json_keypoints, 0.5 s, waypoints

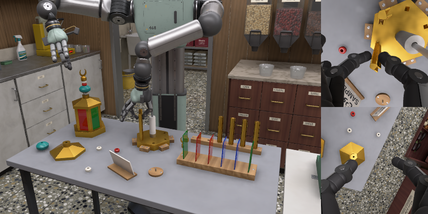R 521 -359 1243, 26 35 -90, 91 22 35, 53, tips 0 -36 145, 23 103 129, 0 35 147, -23 103 129. L 441 -88 989, -17 -13 -98, -24 97 -9, 9, tips 0 15 144, 23 -78 145, 0 -12 146, -23 -79 145. Base. Camera 1613 140 1489, -93 -10 -36, -10 99 -2
{"right": {"points": [490.1, -401.5, 1351.0, 487.9, -367.6, 1230.3, 554.3, -351.4, 1255.6], "thumb": [0.0, -36.0, 144.8], "index": [23.0, 102.6, 129.3], "middle": [0.0, 34.6, 146.7], "ring": [-23.0, 102.6, 129.3]}, "left": {"points": [461.1, -71.9, 1106.6, 437.0, -73.4, 988.2, 444.1, -101.8, 990.7], "thumb": [0.0, 15.0, 144.2], "index": [23.0, -78.0, 144.8], "middle": [0.0, -12.0, 145.7], "ring": [-23.0, -78.8, 144.9]}, "base": [0.0, 0.0, 0.000]}

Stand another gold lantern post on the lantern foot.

{"right": {"points": [490.1, -402.0, 1350.9, 487.8, -368.1, 1230.1, 554.5, -351.8, 1255.6], "thumb": [0.0, -36.4, 144.8], "index": [23.0, 102.3, 129.4], "middle": [0.0, 34.2, 146.7], "ring": [-23.0, 102.3, 129.4]}, "left": {"points": [464.0, -67.4, 1159.6, 438.1, -56.4, 1040.0, 450.3, -107.1, 1044.2], "thumb": [0.0, 25.8, 145.2], "index": [23.0, -101.9, 130.0], "middle": [0.0, -24.1, 146.9], "ring": [-23.0, -101.0, 130.5]}, "base": [-0.3, -0.4, 0.000]}
